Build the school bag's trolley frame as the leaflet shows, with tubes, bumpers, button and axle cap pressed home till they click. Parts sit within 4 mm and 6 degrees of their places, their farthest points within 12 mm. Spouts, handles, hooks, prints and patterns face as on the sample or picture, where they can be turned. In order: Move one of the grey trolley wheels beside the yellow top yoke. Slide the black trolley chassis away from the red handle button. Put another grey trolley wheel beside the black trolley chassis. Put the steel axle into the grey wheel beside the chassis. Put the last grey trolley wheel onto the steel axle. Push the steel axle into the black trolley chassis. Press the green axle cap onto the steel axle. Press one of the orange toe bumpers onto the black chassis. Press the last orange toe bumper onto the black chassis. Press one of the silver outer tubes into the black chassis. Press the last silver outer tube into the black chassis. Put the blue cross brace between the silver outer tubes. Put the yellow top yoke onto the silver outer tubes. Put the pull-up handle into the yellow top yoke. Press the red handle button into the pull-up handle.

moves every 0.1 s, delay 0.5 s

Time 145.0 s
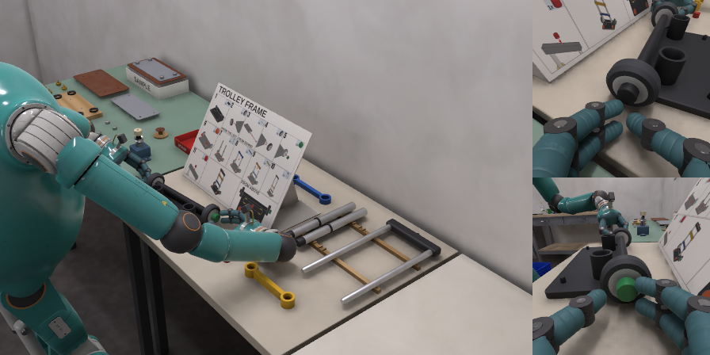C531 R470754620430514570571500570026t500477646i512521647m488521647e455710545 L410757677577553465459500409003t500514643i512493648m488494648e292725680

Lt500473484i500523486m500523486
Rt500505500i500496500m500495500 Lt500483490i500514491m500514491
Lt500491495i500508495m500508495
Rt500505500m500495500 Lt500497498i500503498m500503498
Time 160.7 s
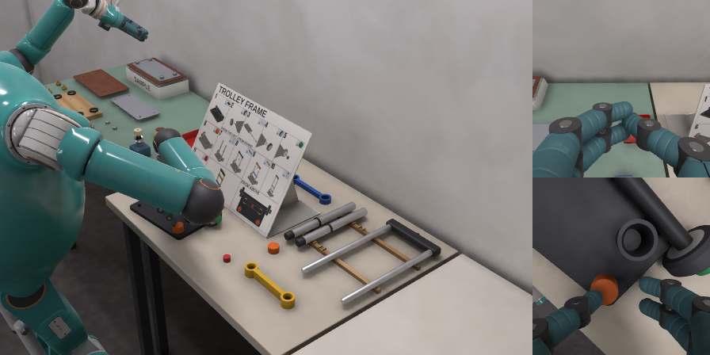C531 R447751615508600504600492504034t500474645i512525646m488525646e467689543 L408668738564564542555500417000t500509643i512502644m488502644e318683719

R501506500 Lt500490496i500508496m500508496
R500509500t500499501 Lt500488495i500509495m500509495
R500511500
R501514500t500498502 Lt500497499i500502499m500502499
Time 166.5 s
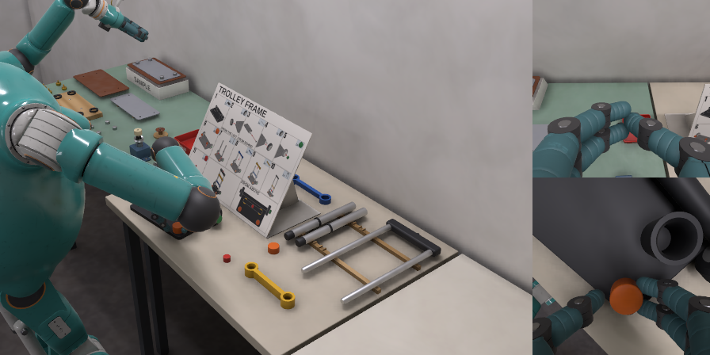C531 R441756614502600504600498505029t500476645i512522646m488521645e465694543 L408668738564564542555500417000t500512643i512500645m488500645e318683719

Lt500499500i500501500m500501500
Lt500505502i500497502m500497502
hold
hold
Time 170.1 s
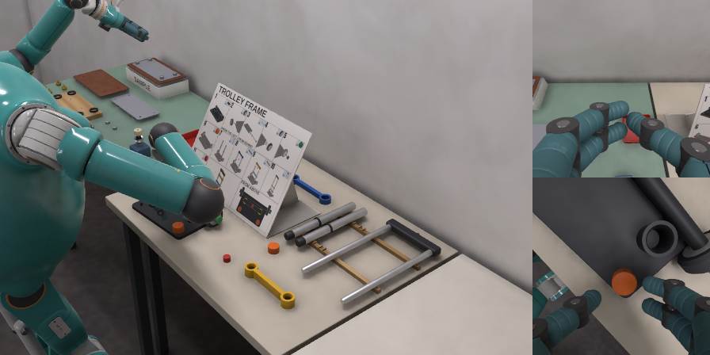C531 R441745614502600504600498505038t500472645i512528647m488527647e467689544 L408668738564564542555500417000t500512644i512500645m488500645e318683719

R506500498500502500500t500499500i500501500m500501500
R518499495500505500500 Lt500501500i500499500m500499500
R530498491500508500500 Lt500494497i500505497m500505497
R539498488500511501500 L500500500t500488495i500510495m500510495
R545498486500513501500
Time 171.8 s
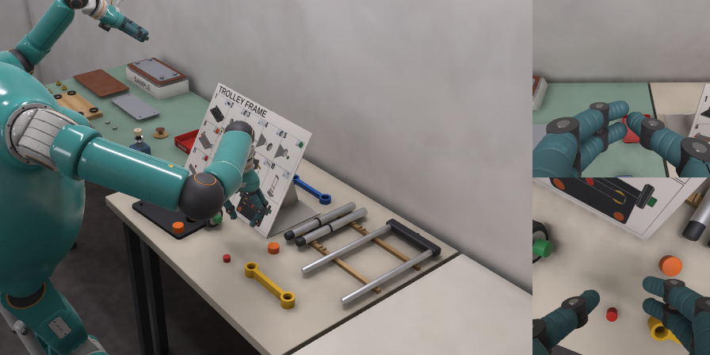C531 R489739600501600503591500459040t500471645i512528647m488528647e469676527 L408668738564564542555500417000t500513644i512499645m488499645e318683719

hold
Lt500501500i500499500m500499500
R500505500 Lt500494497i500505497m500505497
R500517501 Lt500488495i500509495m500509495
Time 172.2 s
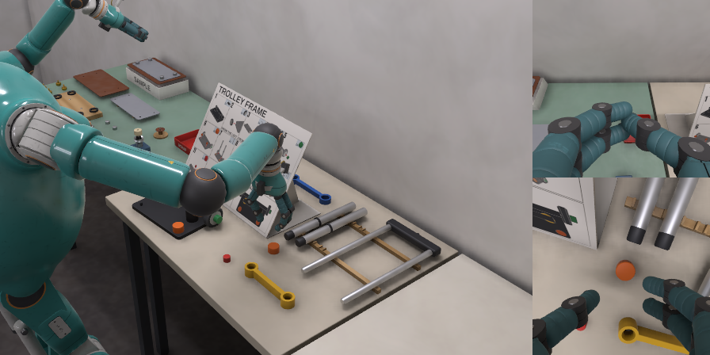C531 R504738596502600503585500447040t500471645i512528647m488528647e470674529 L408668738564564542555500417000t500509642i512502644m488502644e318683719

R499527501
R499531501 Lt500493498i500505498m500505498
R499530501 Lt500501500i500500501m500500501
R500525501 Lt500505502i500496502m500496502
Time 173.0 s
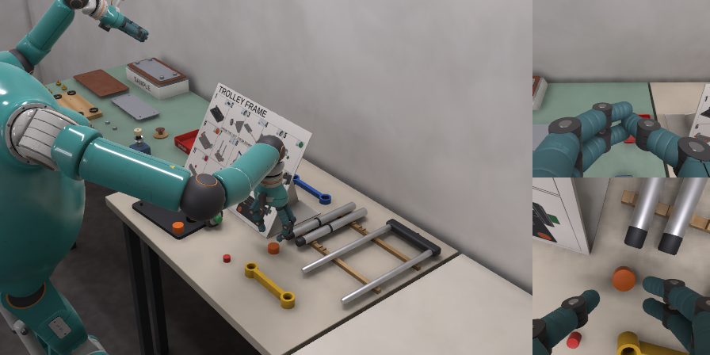C531 R504748596502600503584500446041t500471645i512528647m488528647e469679530 L408668738564564542555500417000t500509642i512502644m488502644e318683719

Lt500488494i500509495m500509495
Lt500492497i500506497m500506497
Lt500501500i500500501m500501500
Rt500505500i500494500m500495500 Lt500505502i500497502m500497502
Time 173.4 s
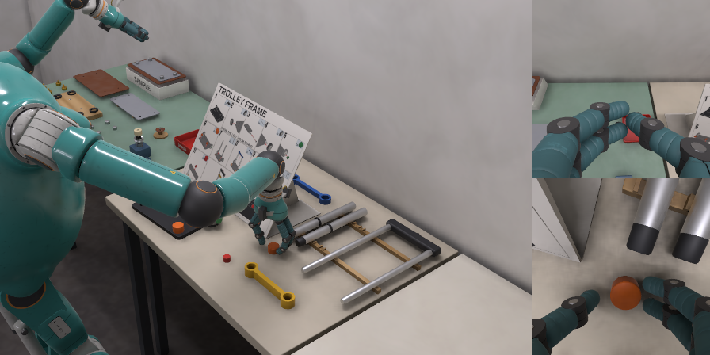C531 R504757596502600503584500446041t500471645i512528647m488528647e468683532 L408668738564564542555500417000t500513644i512499645m488499645e318683719

R501500500 Li500497501
hold
Rt500505500i500494500m500495500 Lt500497499i500502499m500502499
Rt500504500m500495500 Lt500490496i500507496m500507496
Rt500504500m500495500 Lt500488494i500509495m500509495
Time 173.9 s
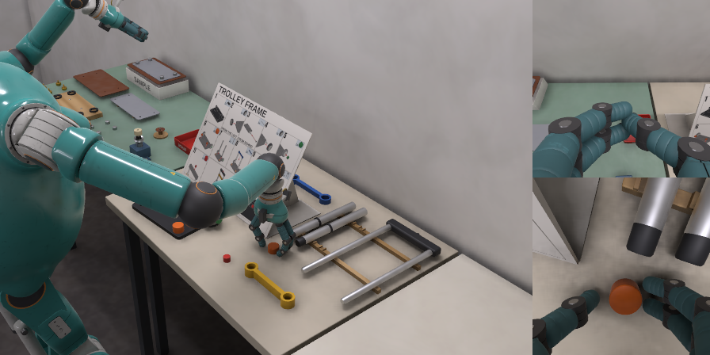C531 R504758596502600503584500446041t500471645i512528647m488528646e468684532 L408668738564564542555500417000t500509643i512502644m488502644e318683719

Rt500505499i500495499m500496499 Lt500492496i500506497m500506497
Rt500511497i500491497m500492498 Lt500501500i500500501m500500499
Rt500516494i500487495m500489496 Lt500505502i500497502m500496502
Rt500514495i500489496
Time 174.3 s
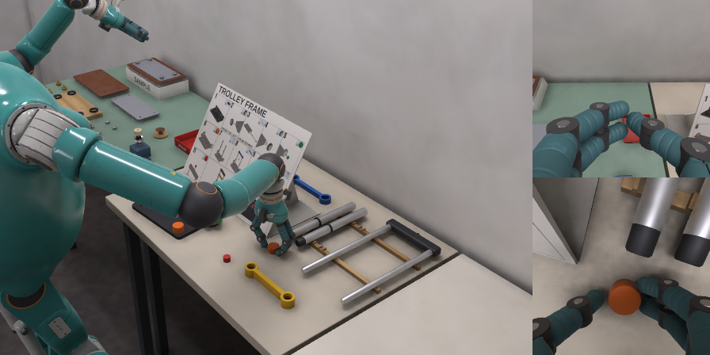C531 R504758596502600503584500446030t500476645i512522647m488524646e468684532 L408668738564564542555500417000t500513644i512499645m488500645e318683719

Rm500490497
Rt500511496i500490497m500491498 Lt500497499i500502499m500503499
Ri500491497m500492498 Lt500490496i500507496m500508496
R500496500t500510497i500491498 Lt500488495i500509495m500509495
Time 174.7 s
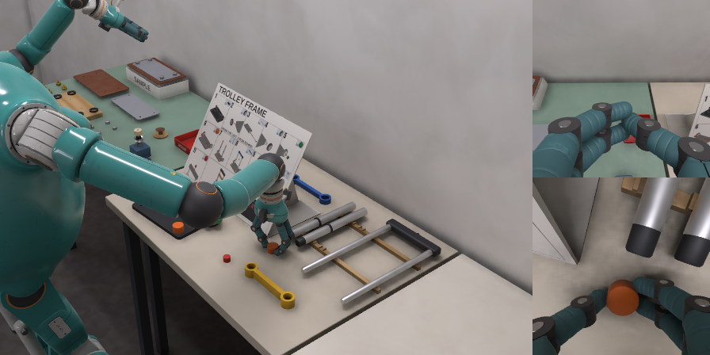C531 R504758596502600503584500446023t500479645i512519647m488520646e468684532 L408668738564564542555500417000t500509643i512502644m488502644e318683719

R500487500i500492498m500493498 Lt500492497i500506497m500506497
R495480502500499500500t500509497 Lt500501500i500501500m500500499
R485478505501498500500t500508497i500493498m500494498 Lt500505502i500496502m500496502
R473479510501496500500t500506498i500495499m500495499e501489493
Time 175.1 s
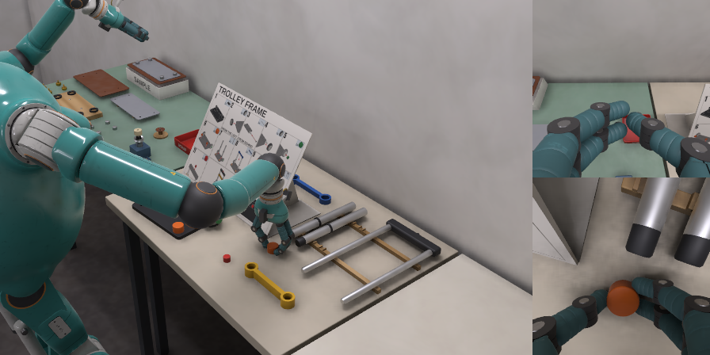C531 R504758596502600503584500446021t500480645i512518646m488519646e468684532 L408668738564564542555500417000t500513644i512500645m488499646e318683719

R462483515501495501500m500496499e501492496 Li500497501m500498501
R455485518502494501500t500505498i500496499m500497499 Lt500497499i500502499m500503499
R452488518501494501500 Lt500490495i500508496m500508496
R452489519501494500500t500504499i500496499m500497499 Lt500488494i500509495m500509495
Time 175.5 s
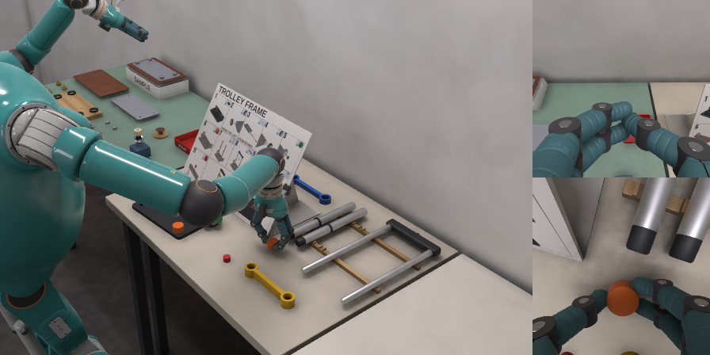C531 R504754597502600503585500447021t500480645i512518647m488519646e468682531 L408668738564564542555500417000t500509643i512502644m488502644e318683719

R451492520501495500500t500505499m500496499 Lm500507496
R451495520501495500500t500506498i500495498m500495499 Lt500497499i500502499m500502499
R451497520501495500500 Lt500504502i500497502m500497502
R452498521500495500500m500496499 Lt500505502i500496502m500496502
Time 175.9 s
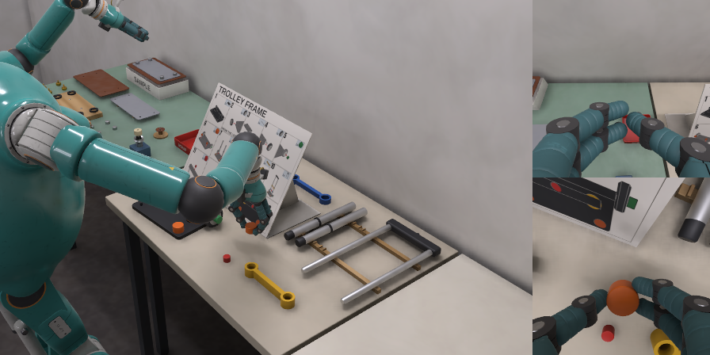C531 R488746603501600505588501453022t500480645i512518647m488520646e468679529 L408668738564564542555500417000t500513644i512499645m488499645e318683719

R452499522500496500500t500505498i500496499e500513532
R452500523500496500500 Lt500501500i500499500m500499500
R453501524500495500500t500506498i500495499 Lt500493497i500505497m500505497
R453502526501495500500t500508497i500494498m500495498 Lt500488494i500510495m500509495
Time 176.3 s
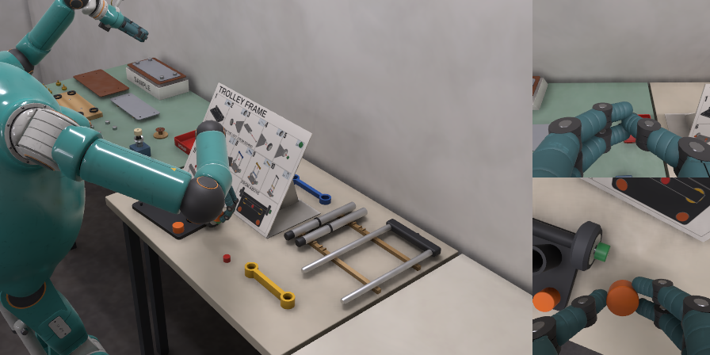C531 R466742611501600506592501461022t500479645i512518647m488520646e468682534 L408668738564564542555500417000t500509642i512502644m488502644e318683719

R454504527501496500500m500494498 Lt500489495
R455504528500496500500 Lt500494498i500505498m500505498
R457504529500496499500t500509497i500493498m500493498 Lt500501501i500500501m500500501
R461504526501496499500t500510497i500492498e483507542 Lt500505502i500496502m500496502
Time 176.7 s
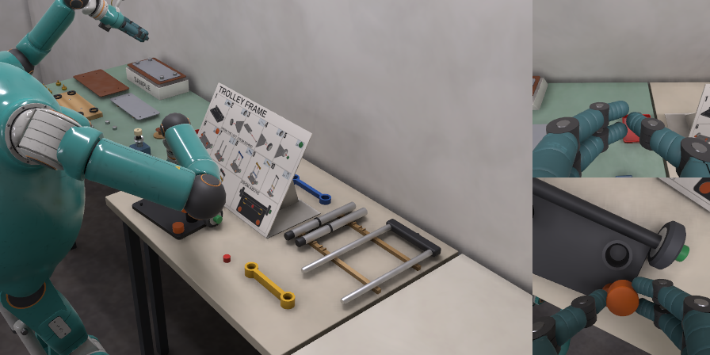C531 R445742620502600506594501467022t500479645i512518647m488520647e468688547 L408668738564565542555500417000t500514644i512499645m488499646e318683719

R467504521501497500500
R478503514500498500500 Lm500498501
R489501506t500509497i500493497 Lt500497499i500502499m500503499
Rt500508498i500494498m500494499 Lt500490496i500507496m500508496
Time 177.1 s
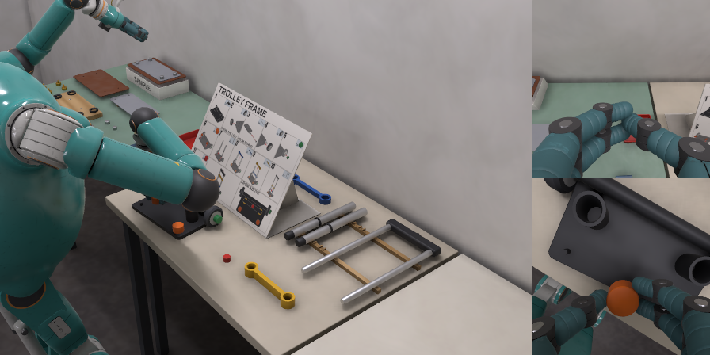C531 R425743632501600507596500474022t500480645i512518647m488519646e462696566 L408668738564564542555500417000t500509642i512502644m488502644e318683719

Rt500507498m500495499 Lt500488495i500509495m500509495
hold
R502503503t500506498i500496499m500496499 Lt500498499i500502499m500502499
R506510509501500500500t500505499 Lt500505502i500497502m500497502
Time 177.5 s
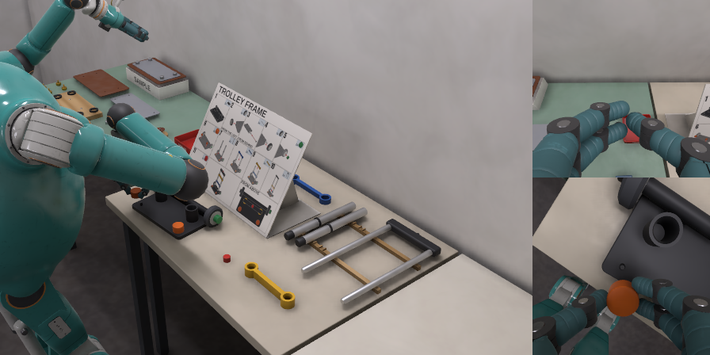C531 R410745641502600507598499478021t500480645i512518647m488519646e456699581 L408668738564564542555500417000t500514644i512499645m488499645e318683719

R507515511t500504499i500497499m500497499 Lt500505502m500496502
R505517508501500500500 Lm500497501
R502517504t500503499i500498499m500498499 Lt500501500i500499500m500499500
R501513501m500499499 Lt500493497i500505497m500505497
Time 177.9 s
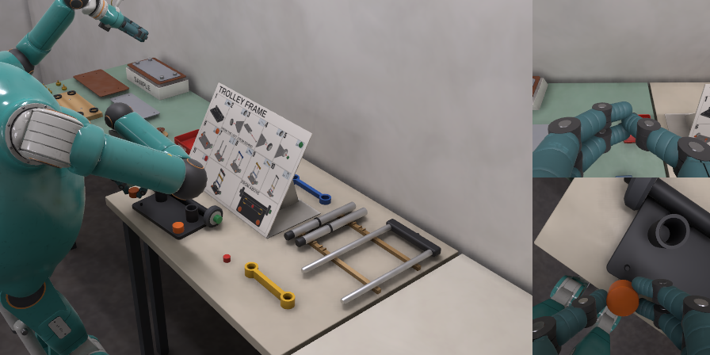C531 R410745642502600507598499478022t500480645i512518647m488520647e455699582 L408668738564564542555500417000t500509643i512502644m488502644e318683719

R500509500t500502499 Lt500488494i500509495m500509495
R500508500t500504498i500497499m500497499 Lt500489495
R500506500t500505498i500496499m500496499 Lt500493497i500505497m500505497
Rt500507498i500494499m500494499 Lt500501500i500500501m500500501
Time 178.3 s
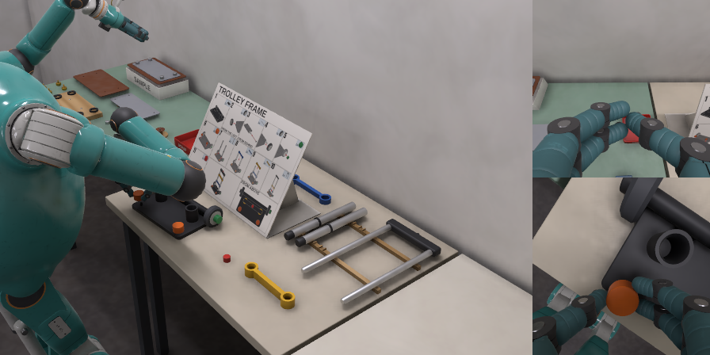C531 R412751645502600508598500478023t500479646i512518647m488520647e454700582 L408668738564564542555500417000t500513644i512499645m488499645e318683719

Rt500510497i500491498m500492498 Lt500505502i500496502m500496502
Rt500512496i500489497m500489497 Lm500497502
Rt500512496i500489496
Rt500507498i500494498m500494498 Lt500496499i500503499m500503499
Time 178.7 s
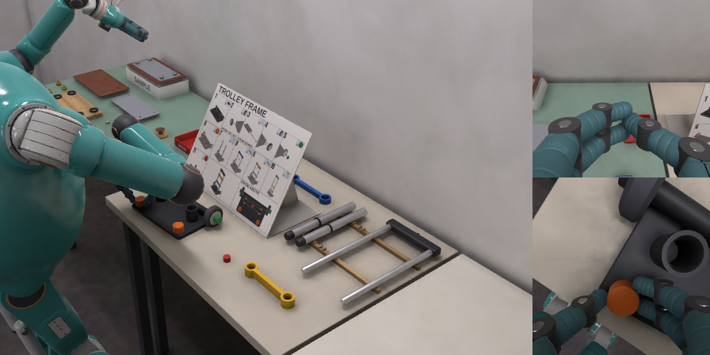C531 R412756646502600509598500478023t500480645i512519647m488520646e453702581 L408668738564564542555500417000t500509642i512502644m488502644e318683719

Rt500501500i500499500m500499500 Lt500490496i500508496m500508496
Rt500498500i500502500m500502500 Lt500488495i500509495m500509495
Rt500497500i500503500m500503500 Lt500493497i500506497m500506497
Rt500496500i500504500m500504500 Lt500501500i500499500m500499500
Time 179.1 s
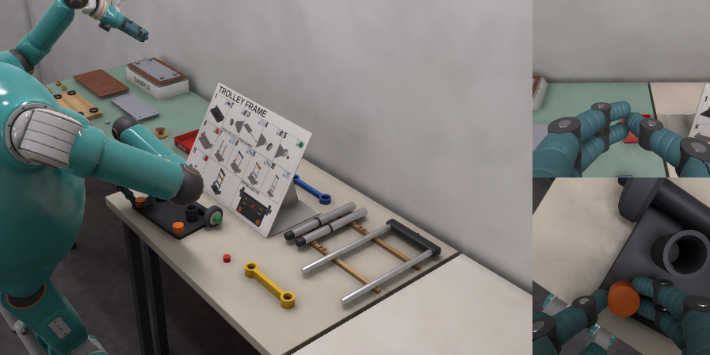C531 R412756646502600509598500478021t500481645i512518647m488520646e453702581 L408668738564564542555500417000t500513644i512500645m488500645e318683719

Rt500496500i500504500m500505500 Lt500505502i500496502m500496502
R500501500i500504500m500505501
Ri500502500m500505501
Rm500505501 Lt500497499i500503499m500503499
